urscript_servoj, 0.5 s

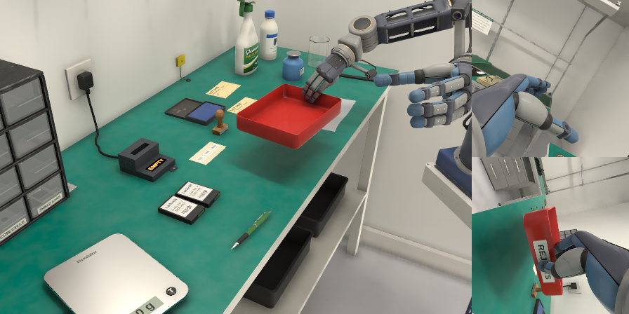R joints -52 -77 -104 109 -15 43 -116, 443 -514 121, 54 -10 -84, 61 73 31, 0, tips 13 32 104, 17 44 105, 4 43 105, -11 43 103. L joints -18 -2 13 143 64 -73 44, 618 74 425, 99 -14 -8, -15 -97 -19, 81, tips 13 10 103, 18 -89 104, 3 -89 105, -11 -90 102. Torso joints 580. Camera 949 533 669, -23 -81 -54, -96 27 1
servoj([-0.9120, -1.3377, -1.8206, 1.9104, -0.2689, 0.7530, -2.0280]) # right
rq_move(255) # right
set_thumb([0.013, 0.032, 0.104]) # right
set_index([0.017, 0.044, 0.105]) # right
set_middle([0.004, 0.043, 0.105]) # right
set_ring([-0.011, 0.043, 0.103]) # right
servoj([-0.3228, -0.0431, 0.2278, 2.4971, 1.1182, -1.2825, 0.7702]) # left
rq_move(0) # left
set_thumb([0.013, 0.010, 0.103]) # left
set_index([0.018, -0.089, 0.104]) # left
set_middle([0.003, -0.089, 0.105]) # left
set_ring([-0.011, -0.090, 0.102]) # left
set_torso([0.580])

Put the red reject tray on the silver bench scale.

servoj([-0.8114, -1.0701, -1.6772, 2.3259, -0.1446, 0.1603, -1.7396]) # right
set_thumb([0.015, 0.049, 0.097]) # right
set_index([0.017, 0.036, 0.102]) # right
set_middle([0.003, 0.038, 0.103]) # right
set_ring([-0.010, 0.039, 0.101]) # right
servoj([-0.3228, -0.0420, 0.2277, 2.4981, 1.1171, -1.2833, 0.7722]) # left
